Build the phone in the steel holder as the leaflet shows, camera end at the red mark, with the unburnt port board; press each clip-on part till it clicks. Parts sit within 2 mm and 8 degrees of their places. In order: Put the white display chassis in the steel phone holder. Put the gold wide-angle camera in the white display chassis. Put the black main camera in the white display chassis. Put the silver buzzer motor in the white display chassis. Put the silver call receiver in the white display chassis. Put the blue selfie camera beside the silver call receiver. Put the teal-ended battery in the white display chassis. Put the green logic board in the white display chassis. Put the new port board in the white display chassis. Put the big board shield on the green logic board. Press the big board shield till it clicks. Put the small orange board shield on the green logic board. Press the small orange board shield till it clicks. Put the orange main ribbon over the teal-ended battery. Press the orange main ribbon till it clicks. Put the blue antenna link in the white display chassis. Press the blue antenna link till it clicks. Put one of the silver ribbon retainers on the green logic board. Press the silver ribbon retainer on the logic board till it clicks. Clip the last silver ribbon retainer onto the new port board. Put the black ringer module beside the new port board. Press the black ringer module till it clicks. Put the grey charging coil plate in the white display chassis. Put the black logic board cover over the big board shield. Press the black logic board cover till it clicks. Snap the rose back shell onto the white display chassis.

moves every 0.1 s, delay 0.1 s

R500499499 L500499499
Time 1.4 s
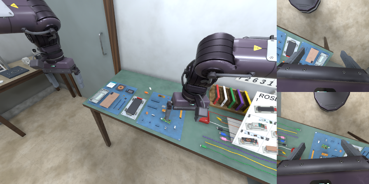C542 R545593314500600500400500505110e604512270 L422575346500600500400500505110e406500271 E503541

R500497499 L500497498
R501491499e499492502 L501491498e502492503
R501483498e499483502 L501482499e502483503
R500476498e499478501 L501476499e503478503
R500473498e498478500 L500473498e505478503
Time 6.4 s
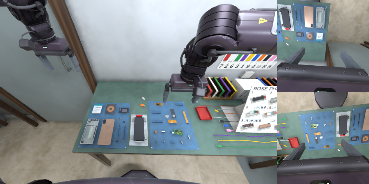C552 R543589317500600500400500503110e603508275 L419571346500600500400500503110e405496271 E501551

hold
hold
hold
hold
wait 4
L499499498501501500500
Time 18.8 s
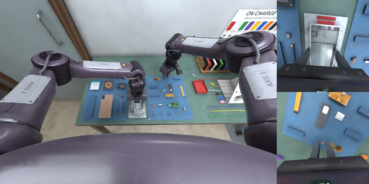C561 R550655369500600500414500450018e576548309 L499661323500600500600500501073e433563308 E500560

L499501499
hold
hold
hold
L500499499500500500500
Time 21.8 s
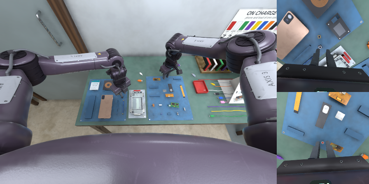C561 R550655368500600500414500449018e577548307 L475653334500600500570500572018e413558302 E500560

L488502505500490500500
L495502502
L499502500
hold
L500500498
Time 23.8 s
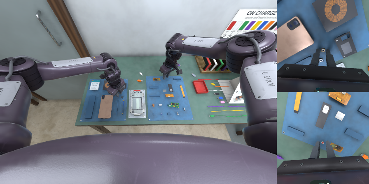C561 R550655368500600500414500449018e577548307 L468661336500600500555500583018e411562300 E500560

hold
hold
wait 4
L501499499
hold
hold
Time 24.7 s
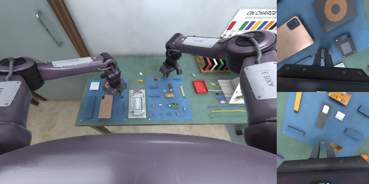C561 R550655368500600500414500449018e577548307 L468661336500600500555500583009e411562300 E500560

hold
L500495499
L502490499500498500500
L510485498500491500500e508493506
L520483497500484500500e514495508
L532485497500477500500e525497512
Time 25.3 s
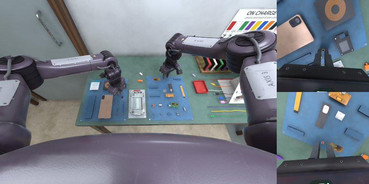C561 R550655368500600500414500449018e577548307 L469658337500600500553500585009e412560301 E500560

L542491497499473500500e535497515
L542496497500475500500e539495515
L536499497500478500500e533498510
L526501498500484500500e526501506
L515502498500491500500e518506503
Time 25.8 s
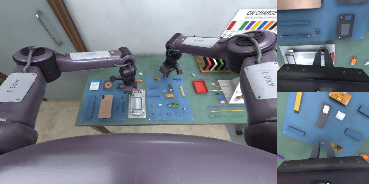C561 R550655368500600500414500449018e576548307 L490653335500600500508500600009e427558307 E500560

L506502498501496500500e509505501
L501503498
L499501499500500499500
hold
L499499499500500500500
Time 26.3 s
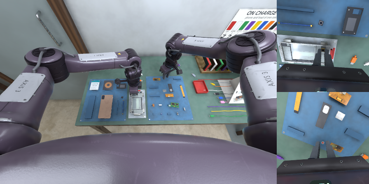C561 R550655368500600500414500449018e577548307 L494655335500600500499500600009e431560307 E500560

hold
hold
L499503499
L498506499
L498505499
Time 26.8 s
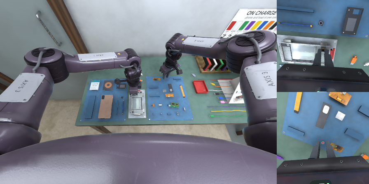C561 R550655368500600500414500449018e577548307 L494655335500600500499500600009e431560307 E500560

L498502499
hold
L498500499
L498500499
L499501498
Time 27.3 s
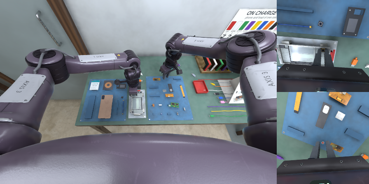C561 R550655368500600500414500449018e577548307 L493657335500600500499500600009e431561307 E500560

L499501498
L500501499
hold
hold
L499500499500500500510
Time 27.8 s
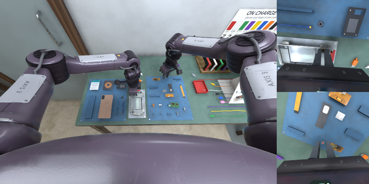C561 R550655368500600500414500449018e577548307 L493657335500600500499500600009e431561307 E500560

L499500499500500500505
hold
hold
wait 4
L499496499
L497492499500501500507
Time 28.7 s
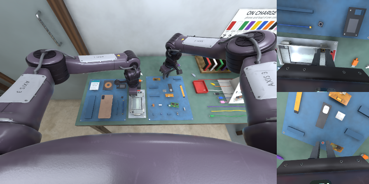C561 R550655368500600500414500449018e577548308 L493657335500600500499500600014e431561307 E500560

L488489497500506500500
L476490494500511500500
L466494493500514500500
L461499492500514500500
L469502494500510500500
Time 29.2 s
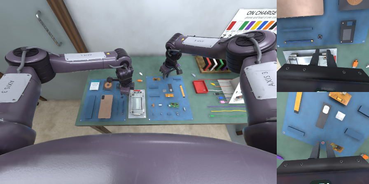C561 R550655368500600500414500449018e577548307 L482653333500600500516500599021e421558305 E500560

L481502496500506500500
L492502498500503500500
L498502499
hold
hold
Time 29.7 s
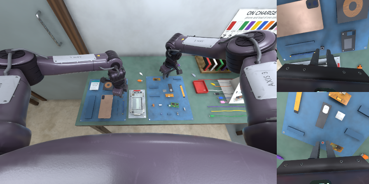C561 R550655368500600500414500449018e577548307 L475655332500600500524500597021e413557302 E500560

hold
L499504498500502500500
L498509498500504500500
L498510498500504500500e503501501
L499508498
L499506499500501500500
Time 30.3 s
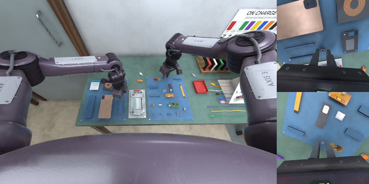C561 R550655368500600500414500450018e577548307 L474658332500600500529500596021e414558302 E500560

L500506499
hold
hold
L500499499501500500489
hold
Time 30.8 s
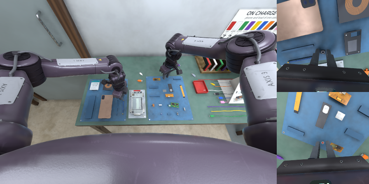C561 R550655368500600500414500449018e577548307 L474661332500600500530501596021e414559302 E500560

hold
hold
hold
hold
hold
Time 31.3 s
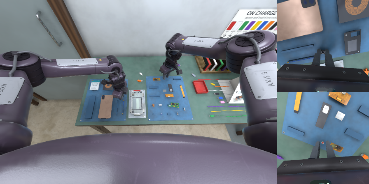C561 R550655368500600500414500449018e577548307 L474661332500600500530500596013e414559302 E500560

L500499499500500500497
L500499499500500500505
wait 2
L500495499
L501490499500499500500
L507485501500495500500
L514483504500491500500
L523486508500488500500
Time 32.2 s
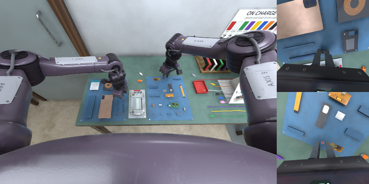C561 R550655368500600500414500449018e577548307 L475657332500600500526500596012e415558303 E500560

L531491510500486500500
L531497509500487500500
L526500508500489500500
L518501506500492500500
L511501503501495500500
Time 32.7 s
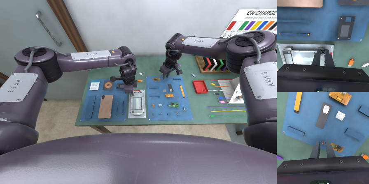C561 R550655368500600500414500449018e577548307 L489653337500600500503500600012e427559307 E500560

L504501501
L500502500
L499501499
hold
hold
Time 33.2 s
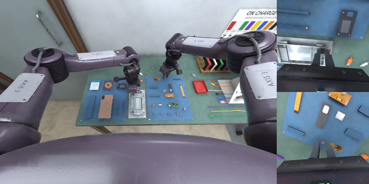C561 R550655368500600500414500449018e577548307 L493655338500600500499500600012e431560307 E500560

L499503499
L498506498
L499505498
L499502499
L498500500
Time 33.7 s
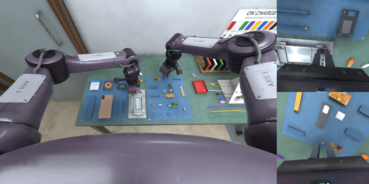C561 R550655368500600500414500449018e577548307 L492657338500600500499500600012e431561307 E500560

L497500501
hold
L498500500500500500500
L499500499
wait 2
L499500499500500500510
L499500499500500500505
hold
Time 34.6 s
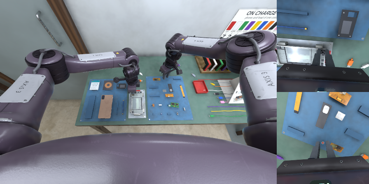C561 R550655368500600500414500449018e577548308 L492657339500600500499500600012e431561307 E500560

hold
L499500500
hold
hold
hold
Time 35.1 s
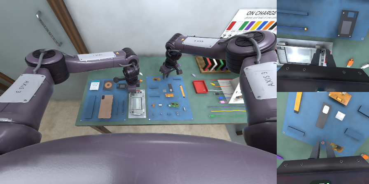C561 R550655368500600500414500449018e577548308 L492657339500600500499500600017e431561307 E500560

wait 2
R500504499 L499494499
R500509500500499500500 L499489499
R499510499 L500491499
R499509498
R500508499
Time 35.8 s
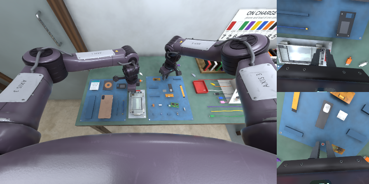C561 R550659368500600500414500449018e575550308 L492654339500600500499500600017e430560307 E500560

R500506499
R500503498
hold
hold
R499499498500500500482
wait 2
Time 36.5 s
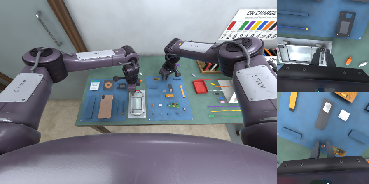C561 R550661368500600500414500449018e574553308 L492654339500600500499500600017e430560307 E500560

hold
hold
hold
hold
hold
R500494499 L494498500500500500540
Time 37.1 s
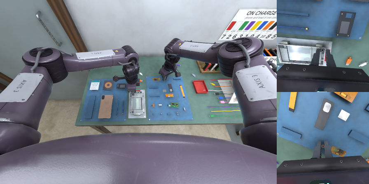C561 R550661368500600500414500449009e574553308 L492654339500600500499500600017e430560307 E500560

R499489497500499500500 L487497502500500500540
R493484490500495500500 L475495505500500500540e485493498
R486483482500490499500 L465495507500500500540e478491496
R477484473500486499500 L456495509500500500540
R470488466500483500500 L450496511500500500540
